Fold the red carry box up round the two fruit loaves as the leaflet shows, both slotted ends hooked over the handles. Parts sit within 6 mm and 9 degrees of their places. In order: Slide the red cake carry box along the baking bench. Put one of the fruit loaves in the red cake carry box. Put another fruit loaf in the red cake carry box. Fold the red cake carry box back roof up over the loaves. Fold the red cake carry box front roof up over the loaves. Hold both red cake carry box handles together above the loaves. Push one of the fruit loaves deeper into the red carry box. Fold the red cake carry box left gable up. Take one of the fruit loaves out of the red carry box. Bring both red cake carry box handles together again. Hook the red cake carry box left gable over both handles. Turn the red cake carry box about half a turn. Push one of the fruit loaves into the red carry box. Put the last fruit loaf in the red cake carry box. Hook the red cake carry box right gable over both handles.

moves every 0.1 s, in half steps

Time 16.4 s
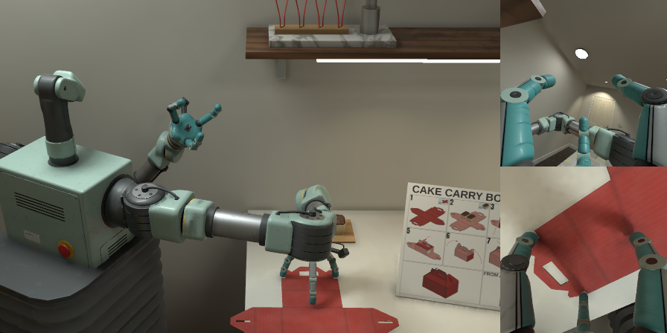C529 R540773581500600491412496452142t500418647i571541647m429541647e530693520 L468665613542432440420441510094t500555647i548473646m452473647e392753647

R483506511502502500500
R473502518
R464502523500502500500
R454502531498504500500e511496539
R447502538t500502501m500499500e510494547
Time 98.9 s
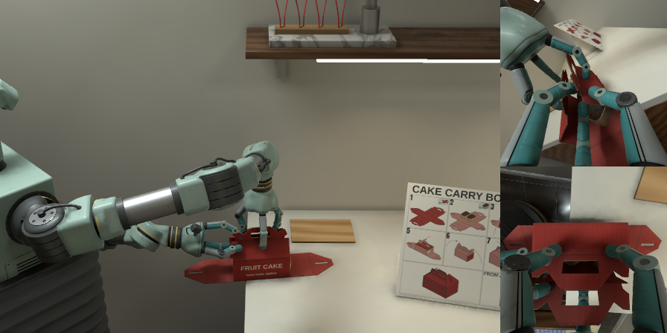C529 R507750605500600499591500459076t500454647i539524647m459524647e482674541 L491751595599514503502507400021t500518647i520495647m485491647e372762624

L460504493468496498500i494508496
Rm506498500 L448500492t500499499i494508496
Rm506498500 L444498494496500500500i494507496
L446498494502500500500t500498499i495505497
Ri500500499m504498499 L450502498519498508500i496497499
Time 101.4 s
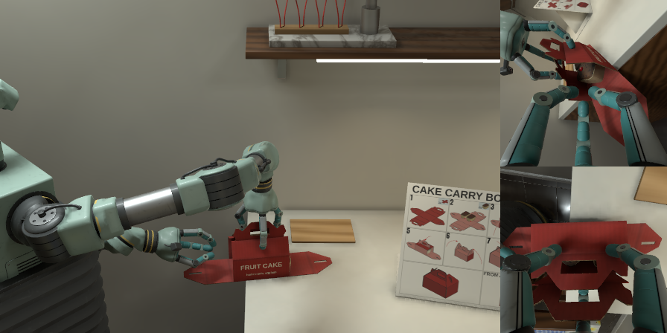C529 R507751605500600500591500459076t500454647i540523647m460523647e482674541 L472757597593531521504548412018t500517646i515491646m485491647e366767623

hold
Ri499500500
hold
Ri499500499
hold
Rm502500500 L498498498502502498500t500506500i505497500m495497500
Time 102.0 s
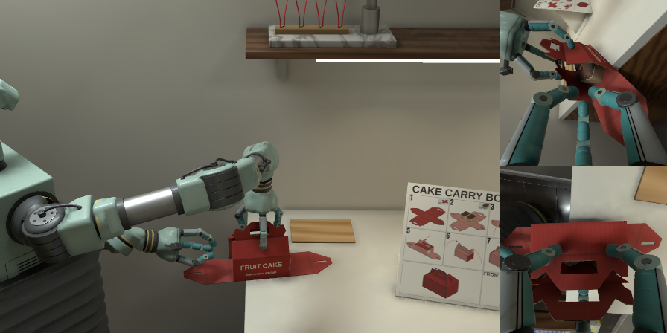C529 R507751605500600500591500459076t500454647i540523646m460523646e482674541 L472757597593531521504548412018t500517646i515491646m485491647e366767623

L503502492512506497500
L507508485527512494500e510484531
L514512477545522489500m498499500
L518518469557530486500
L523520468563534485500
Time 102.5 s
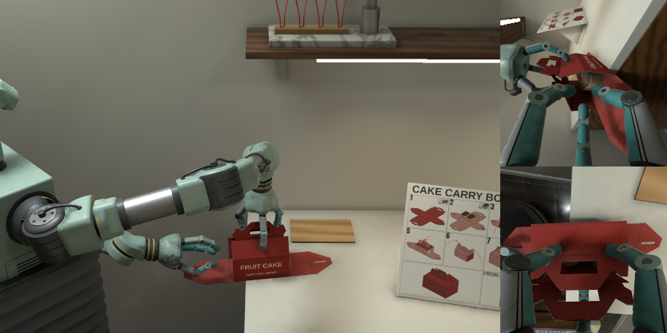C529 R507751605500600500591500459076t500454647i540523646m460523646e482674541 L475759593597520515497569427029t500523646i520489646m480488647e367764629

Ri499500501 L523522466567536485500e530452554
Rm501499501 L525520466567536485500e536448549
L528518470561532487500e541446539
L538514481545524491500
Rm501499500 L549506490529516494500
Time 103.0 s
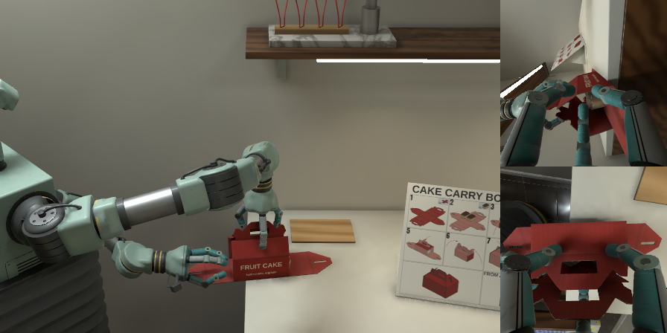C529 R507751605500600500591500459075t500454647i540523647m461523647e482674541 L482763586600508500493592462029t500523646i520488646m480488647e374754637

L556500500
L556498504
L548496506
L536496503
Rm500500499 L528496500
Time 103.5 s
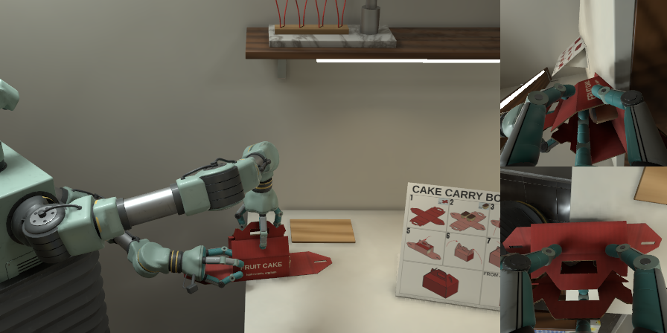C529 R507751605500600500591500459075t500454647i540523647m461523647e482674541 L492763587600507498493594466029t500523646i520488646m480488647e381750634

R496498502 L522496496e521484486
R496498504 L519496493
R496496506498498500500 L514498495
R493496508 L510498495
R493494510496498498500i499500499 L507496492
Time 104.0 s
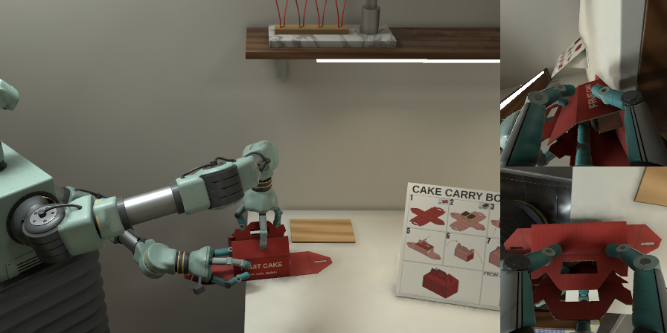C529 R507750606500600499592499460077t500454647i540523647m459524646e482674542 L496763586600507498493594466030t500523646i520488646m479488647e384747632

R493494510m502499500 L505496492
R493494508498498500500 L501496490
R494496506498498500500m503498500 L499496490
R494496506498498500500 L499496490
R494496504498498500500i500500501 L499496492m503501499
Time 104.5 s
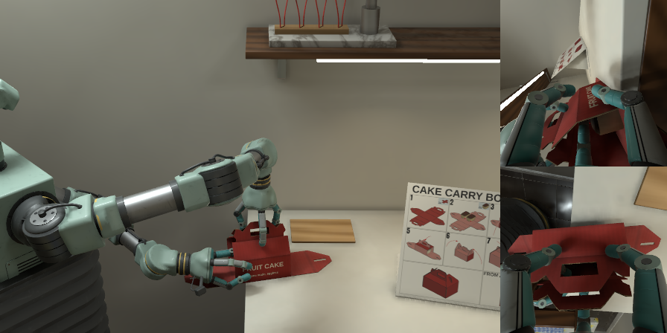C529 R506750607501600497592498461076t500454647i539523646m459524646e481674545 L497763584600507498493594466031t500523646i520488646m478488647e385747630

L498496494
R496496502m504497501
Ri501501500 Lm504501498
Lm505501498
hold
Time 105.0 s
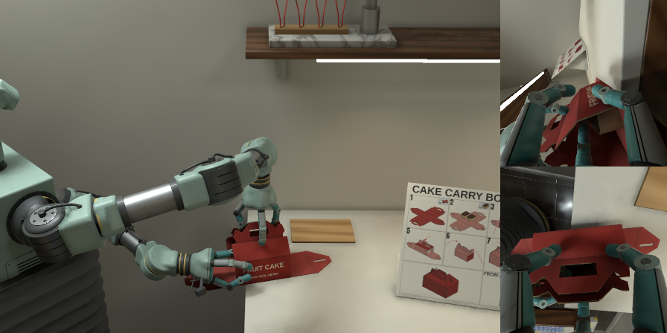C529 R506750608501600497592498462076t500454647i540523647m460523647e481673545 L497763584600507498493594466030t500523646i520488646m479489647e385748629

R496498500m503498499 Lm505500499
hold
hold
hold
Ri499500500 Lm505500499
